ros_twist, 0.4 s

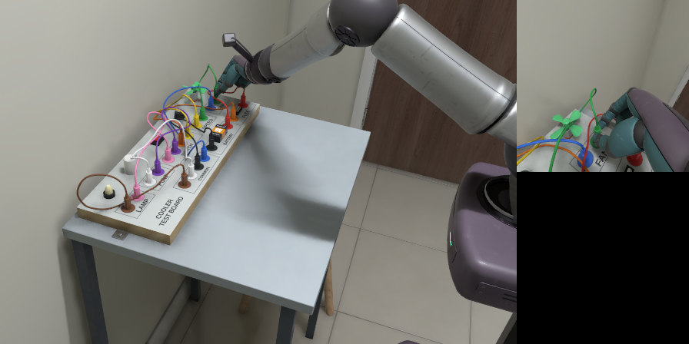R 713 -297 885, 59 6 -80, 26 -96 12, 0, tips 14 36 124, 16 57 125, 7 45 63, -10 43 56, -22 42 51. Base. Camera 288 787 1534, 22 -76 -61, -94 -32 7

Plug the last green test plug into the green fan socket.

twist: {linear: {x: -0.001, y: 0.002, z: -0.016}, angular: {x: 0.00, y: 0.00, z: 0.00}}
gripper: {position: 0.001}
thumb: {thumb_x: 0.002, thumb_y: 0.004, thumb_z: -0.002}
index: {index_x: 0.002, index_y: -0.006, index_z: -0.002}
middle: {middle_x: 0.000, middle_y: 0.000, middle_z: 0.000}
ring: {ring_x: 0.000, ring_y: 0.000, ring_z: 0.000}
little: {little_x: -0.001, little_y: 0.000, little_z: 0.003}
cmd_vel: {linear: {x: 0.000, y: 0.000}, angular: {z: 0.000}}
